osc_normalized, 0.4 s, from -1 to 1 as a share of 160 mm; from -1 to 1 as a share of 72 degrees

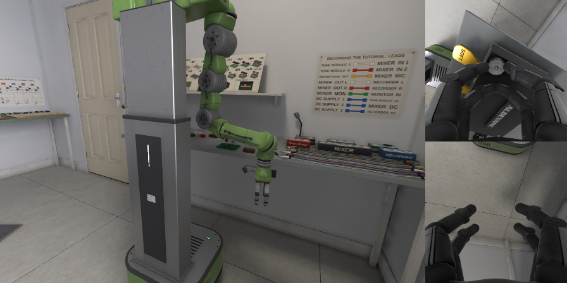R 36 -434 661, 0 0 -100, 98 22 0, 60, tips 18 -38 147, 18 38 147, -18 38 147, -18 -38 147. L 357 637 866, 4 -7 -100, 89 45 0, 19, tips 20 17 146, 18 -18 146, -18 -5 142, -18 5 142. Base. Camera -764 -576 1107, 87 42 -24, 44 -90 2

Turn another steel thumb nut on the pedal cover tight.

[0.000, 0.000, 0.000, 0.000, 0.000, 0.000, 0.05, 0.000, 0.000, 0.000, 0.000, 0.000, 0.000, 0.000, 0.000, 0.000, 0.000, 0.000, 0.000, 0.000, 0.000, 0.000, 0.000, 0.000, 0.000, 0.60, 0.002, 0.077, 0.022, -0.006, -0.096, 0.030, 0.000, -0.058, 0.025, 0.000, 0.068, 0.024, 0.000, 0.000, 0.000]
